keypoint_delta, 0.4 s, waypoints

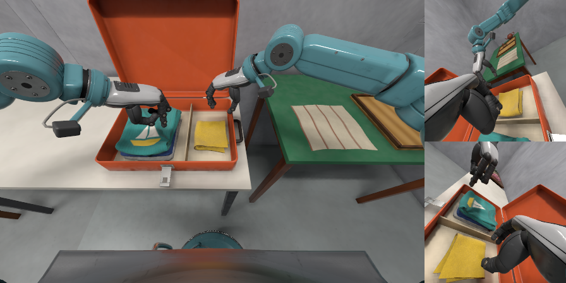R 30 310 359, -8 100 4, -91 -9 41, 44, tips 15 17 124, 21 76 125, 4 76 125. L -132 277 257, 15 98 9, -84 18 -51, 0, tips 21 -45 81, 17 -48 125, 6 -43 75. Base. Head 0 54. Camera 492, 0 81 58, 100 0 0

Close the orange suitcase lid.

R511496506494502490488499497t500500500i500501500m499500500 L492500499501501501500501501t501500500i500500500m500500501 B500500500 E499500
